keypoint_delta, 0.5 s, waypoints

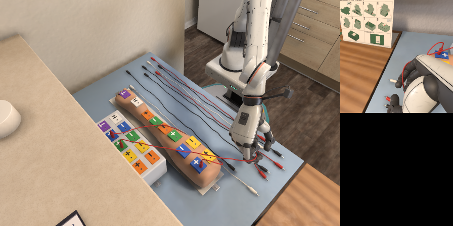R 307 734 381, 53 80 -27, -71 24 -66, 8, tips 25 45 154, 25 88 157, 9 62 105, -14 57 94, -31 55 85. Base. Camera 860, -3 79 62, 100 3 0

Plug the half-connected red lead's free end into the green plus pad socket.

R551561471430542560445533547t500500500i500500500m500500500r500500500l500500500 B500500500
